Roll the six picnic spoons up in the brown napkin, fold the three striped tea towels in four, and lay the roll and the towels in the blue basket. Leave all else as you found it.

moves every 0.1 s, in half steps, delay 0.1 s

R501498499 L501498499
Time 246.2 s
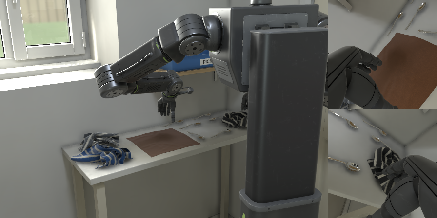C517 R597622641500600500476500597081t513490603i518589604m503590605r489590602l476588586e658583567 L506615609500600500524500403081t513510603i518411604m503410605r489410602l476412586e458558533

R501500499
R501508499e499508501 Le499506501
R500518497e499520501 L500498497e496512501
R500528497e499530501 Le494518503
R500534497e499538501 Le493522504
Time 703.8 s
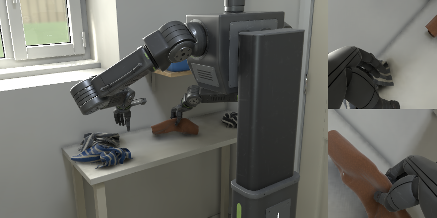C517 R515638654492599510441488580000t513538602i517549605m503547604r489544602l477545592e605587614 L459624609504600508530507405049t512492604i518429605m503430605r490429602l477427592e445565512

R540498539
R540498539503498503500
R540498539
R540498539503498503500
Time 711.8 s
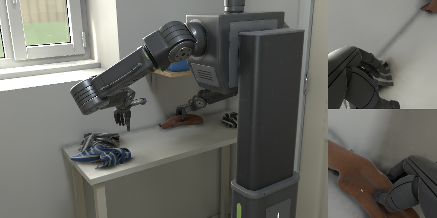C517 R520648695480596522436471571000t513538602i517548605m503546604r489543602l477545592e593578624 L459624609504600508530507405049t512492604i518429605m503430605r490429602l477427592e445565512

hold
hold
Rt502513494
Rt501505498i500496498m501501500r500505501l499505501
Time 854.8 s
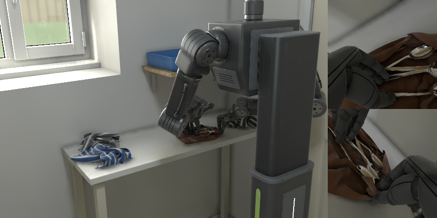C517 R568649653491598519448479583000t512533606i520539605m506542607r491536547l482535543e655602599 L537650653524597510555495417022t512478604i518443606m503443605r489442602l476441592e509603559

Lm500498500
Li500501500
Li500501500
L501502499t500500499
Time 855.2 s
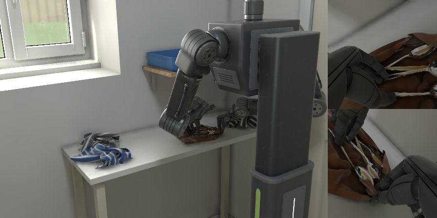C517 R568649653491598519448479583000t512533606i520539605m506542607r491536547l482535543e655602599 L537650653522597512555498417023t512478605i518443605m503442605r489443602l476441592e509603558

L501504499m500500501
Lr500501500
hold
hold
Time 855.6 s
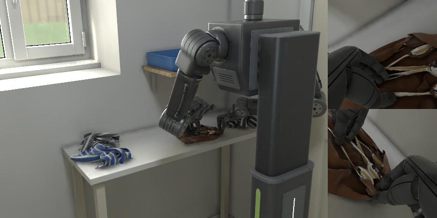C517 R568649653491598520448479583000t512533606i520539605m506542607r491536547l482535543e655602599 L537650653522597512556498417022t512478604i518444605m503443605r490443602l476441592e509603558

R501500499
R506500497501500499500
R510500499
R513500499503500500500
R514498498503500500500 Lr500500501
R514500498503500500500
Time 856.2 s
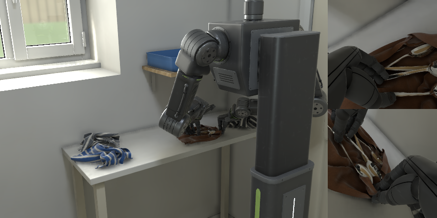C517 R569649653492598520448479583000t512533606i520539605m506542607r491536547l482535543e656601599 L537650653522597512556498417022t513478604i518444605m503443605r490443602l476441592e509603558

R514500498503500500500 Lt501499500
R516500499503500500500 Lr500499500
R516500499503500500500
R516500499503500500500 Lt499499500
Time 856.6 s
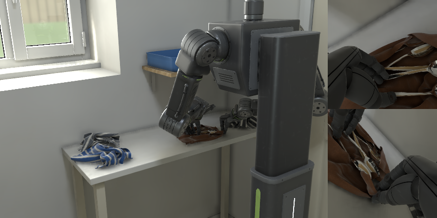C517 R572649653492597522448477582000t512533606i520539605m506542607r491536547l482535543e658600598 L537650653522597512556498417022t514478604i518444605m503443606r490443602l476441592e510603558

R514500498503500500500
R514500498503500500500
R514500498503500500500
R516500496503502500500 Lm499500500
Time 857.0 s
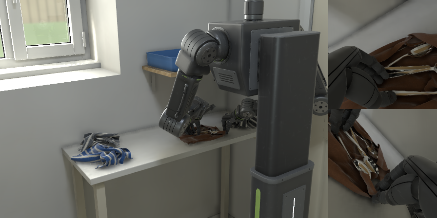C517 R574650653491597523448476582000t512533606i520539605m506542607r491536547l482535543e660599597 L537650653522597512556498417022t513478604i518444605m503443605r490443602l476441592e510603558

R516500496503502500500 Lt499499501
R514500498503502500500
R514498498503502500500
R514498498503502500500 Lt500500499m501500500r500499501
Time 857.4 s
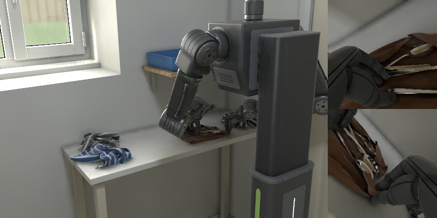C517 R577650652492596525449474582000t512533606i520539605m506542607r491536547l482535543e662598595 L537650653522597512555498417022t512478605i518444605m503443605r490443602l476441592e510603558

R516500496503504500500 L500504497
R516500496503504500500
R514500495503504500500
R513498496503504500500
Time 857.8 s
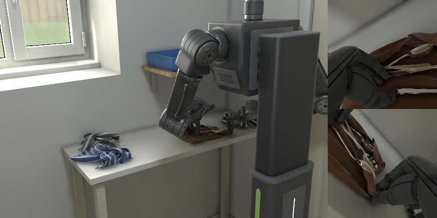C517 R580650652492596526451473583000t512533606i520539605m506542607r491536547l482535543e663597593 L537650653522597512555498417022t512478604i518444605m504443605r490443602l476441592e510603558

R513500496503504500500 Lr499498501
R513500496503504500500
R513500496
R509498497503502500500
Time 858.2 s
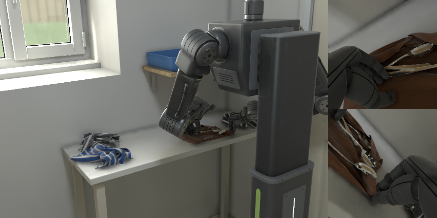C517 R582650652492596528453472583000t512533606i520539605m506542607r491536547l482535543e664597591 L537650653522597512555498417022t512478604i518444605m504443605r490444602l476441592e510603558

Lr499497501
hold
hold
Rt503527488i496490495m498486491 L499496496501502499500t500501500i500499500r500497501l500499500
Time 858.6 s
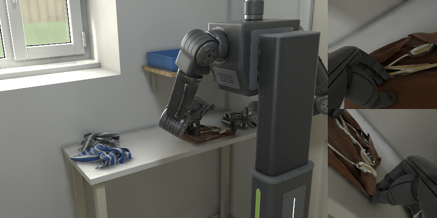C517 R583650652493595529453471583000t512533606i520540605m506542607r491536547l482535543e664596590 L538650653522597512555498417022t512478604i518444605m504443605r489443602l476441592e510603558

R500500497499500501500t502520493i498494497m499491494r500499503l500500501 L497486494503504500500m500499500r500496501
R499498499t501504497i500506501m500502497r500498507l501499504 L497478494504504499500r500496501
Rt500492498i499513501m499513499r500499505l501498506 L497474494504504499500r500499500
Rt499486498i498517500m497515498 L499480496503504500500r500502499
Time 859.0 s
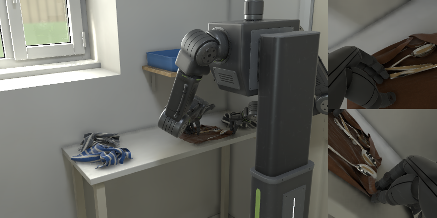C517 R583650652492595529453471584000t514534606i522541605m508544607r491534550l482534544e665596590 L537649652522597513554499416023t512479604i518443605m504443605r489440603l476441592e508603557

R500498497t499485499i499515499m498514499r500500502l500499503
Rt499492500i499507500m499505500
Rt500498500i500501500r500500502l500500501
Rm501498500
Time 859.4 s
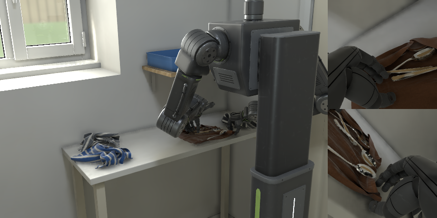C517 R583650652492595529453471584025t512521604i520558605m505558605r491534554l482533549e665596590 L537646652522597514553500415023t512479604i518443605m504442605r489442602l476441592e507603557

Rr500500501
Rt500501501
hold
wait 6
R493488498 L488486484504504502500
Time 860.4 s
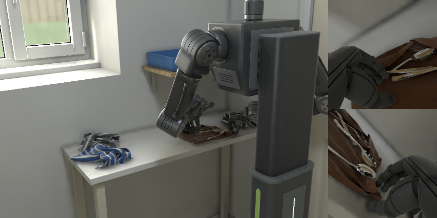C517 R583650652492595529453471584022t513522605i520557605m506557605r491534555l482533550e665596590 L537646652522597514553500415023t512479604i518443605m504442605r489442602l476441592e507603557

R487476498497498500500e502498520 L475474471508508506500
R483468497e501498527 L463466461511512509500
R480468497494498500500e499498528 L460466458511514509500
R472472496492496500500e489504527 L460470458510512507500
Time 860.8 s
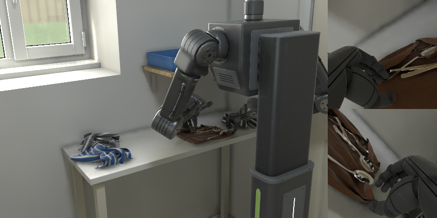C517 R581646652492596527453472584022t513522605i520557605m506557605r491534555l482533550e665596593 L533642648520597517548506413023t512479604i518443605m504442605r489442602l476441592e503603552

R465476495490496498500e481510526 L463474458507512507500
R455482493487494498500 L466480458505510506500
R447486490484494498500 L466484458504510507500
R439490488484494498500 L466486458503508506500
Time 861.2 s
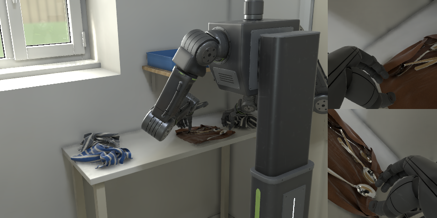C517 R575642651492597521450478584022t513522605i520557605m506557605r491534555l482533550e662598597 L526638641517597520542511410023t512479604i518443605m504442605r489442602l476441592e495601544

R439492488484494498500 L467486459503508506500
R456494492489496500500 L477490470
hold
hold
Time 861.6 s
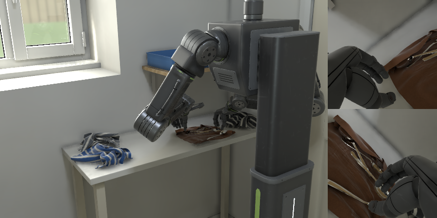C517 R565641649493599513448485584022t513522605i520557605m506557605r491534555l482533550e654602601 L521636635515597521538514408023t512479604i518443605m504442605r489442602l476441592e489598537

hold
R501498499500500500500
R501498499
hold
R500500497i500499500
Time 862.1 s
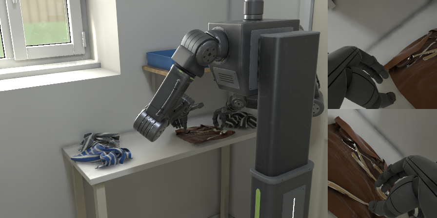C517 R565641649493599512448486584022t513522605i520557605m506557605r491534555l482533550e653602601 L521636635515597521538514408023t512479604i518443605m504442605r489442602l476441592e488598537

R490508493497496497500
R479516484493492496500t500501499i500498500m500499500 L501500499
R471520481492488494500i500499500
R468520478490488493500t500502500i500499500m500498500
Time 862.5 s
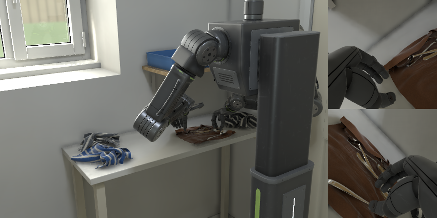C517 R563643648494599509445489583021t513523604i520556605m506556605r491534555l482533550e652602602 L521636635515597521538514408023t512479604i518443605m504442605r489442602l476441592e488598537

R468520478490488493500t500506499i500498500
R469520479492490494500t500501500i500499500
R478514485494492497500
hold
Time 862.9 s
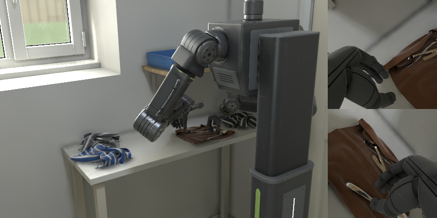C517 R558647644498600504439495579016t513526604i520554605m506555605r491534555l482533550e647604604 L521636635515597521538514408023t512479604i518443605m504442605r489442602l476441592e489598537

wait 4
R501500499
R503500500
hold
hold
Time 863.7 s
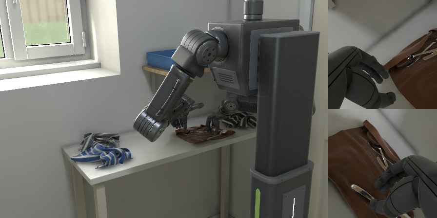C517 R557647643498600503438496579017t513524604i520554605m506555605r491534555l482533550e645605604 L521636635515597521538514408023t512479604i518443605m504442605r489442602l476441592e489598537

hold
R500504497t500499500
R500508497t500504499i500498499m500498499
R499512496t500501500i500499500m500499500
R499514496t500504499i500498499m500498499
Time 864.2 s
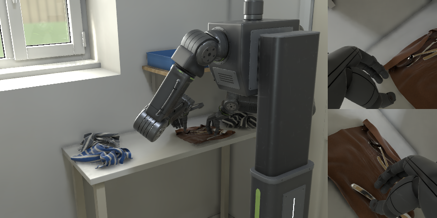C517 R557648643498600503438496579017t513525604i520554605m506554605r491534555l482533550e645605604 L521636635515597521538514408023t512479604i518443605m504442605r489442602l476441592e489598537

R500514494501500501500t500499501i500501501m500500501
R502512496t500504499i500499500m500498500
R500508497t501511497i499495499m499495498r500500498l500500498
Rt500498500i500501500m500501500r500500501l501500500
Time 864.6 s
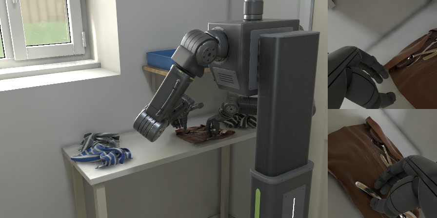C517 R557650643497600504438496579014t513527604i520553605m506553605r491534555l482533550e645605603 L521636635515597521538514408023t512479604i518443605m504442605r489442602l476441592e489598537

Ri500502501l500500501
hold
Rt500497501
hold
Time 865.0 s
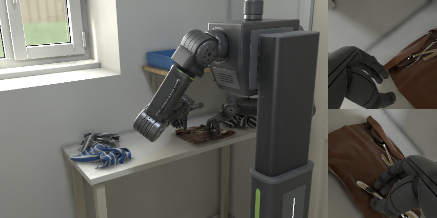C517 R557651643497600504438495579015t513526604i520554606m505553605r491534556l482533550e645605603 L521636635515597521538514408023t512479604i518443605m504442605r489442602l476441592e489598537

hold
R501500499t500504500i500494499m500496500
hold
Rt500504500i500494500m500496500
Rt500503500i500496500m500495500
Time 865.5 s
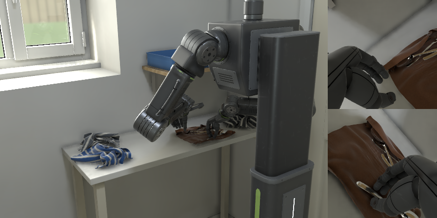C517 R557651643497600504438495579009t513528604i520549605m506551605r491534556l482533550e645605603 L521636635515597521538514408023t512479604i518443605m504442605r489442602l476441592e489598537

Rt500503500i500496500
Rt500504500i500495500m500495500
Rt500499500i500501500m500495500
Rt500501500i500499500m500499500
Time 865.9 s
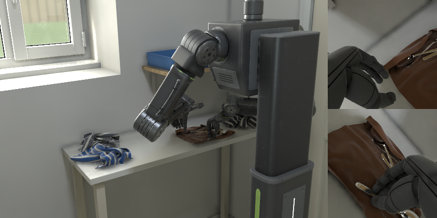C517 R557651643497600504438495579003t513530605i520546606m506546605r491534556l482533550e645605603 L521636635515597521538514408023t512479604i518443605m504442605r489442602l476441592e489598537

Rt500507498i499495498m499497498r500500499l501500499
Rt501510497i499494498m499497498r500500497l501500498
hold
Rl500500498
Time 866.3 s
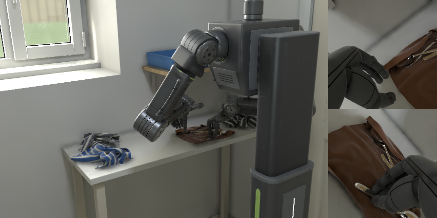C517 R557651643497600504438495579000t513532604i520543605m505544605r491534555l482533549e645605603 L521636635515597521538514408023t512479604i518443605m504442605r489442602l476441592e489598537

Rt501506498m500497499r500500498l500500498
Rt501507498i499496499m500496498r500500498
hold
Rt501509497i498495498m500495498r500500498l501501498
